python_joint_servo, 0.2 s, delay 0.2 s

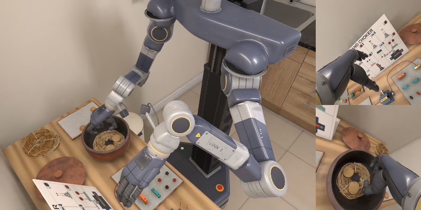R joints 42 24 -77 113 -6 -95 52, 447 -125 881, 1 1 -100, 96 -27 1, 30, tips 16 16 107, 16 78 108, 7 44 70, -10 41 61, -22 39 55. L joints 55 70 -56 110 54 -98 35, 492 252 1075, 0 0 -100, -100 0 0, 96, tips 15 12 123, 21 -106 124, 4 -106 125, -13 -107 122, -28 -104 102. Torso joints 593. Base. Camera 635 554 1713, -40 -58 -71, -81 58 -1
right.servo_j([0.739, 0.412, -1.337, 1.980, -0.111, -1.656, 0.909])
right.gripper.move(0.030)
right.move_thumb(0.016, 0.016, 0.107)
right.move_index(0.016, 0.078, 0.108)
right.move_middle(0.007, 0.044, 0.070)
right.move_ring(-0.010, 0.041, 0.061)
right.move_little(-0.022, 0.039, 0.055)
left.servo_j([0.967, 1.216, -0.985, 1.927, 0.941, -1.719, 0.609])
left.gripper.move(0.096)
left.move_thumb(0.015, 0.012, 0.123)
left.move_index(0.021, -0.106, 0.124)
left.move_middle(0.004, -0.106, 0.125)
left.move_ring(-0.013, -0.107, 0.122)
left.move_little(-0.028, -0.104, 0.102)
torso.move(0.593)
base.move(0.000, 0.000, 0.000)

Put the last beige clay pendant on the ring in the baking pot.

right.servo_j([1.220, 0.336, -1.421, 2.092, -0.014, -1.579, 0.599])
right.move_thumb(0.015, 0.016, 0.107)
right.move_middle(0.007, 0.044, 0.074)
right.move_ring(-0.010, 0.041, 0.064)
right.move_little(-0.021, 0.039, 0.058)
left.servo_j([0.966, 1.218, -0.984, 1.926, 0.942, -1.720, 0.609])
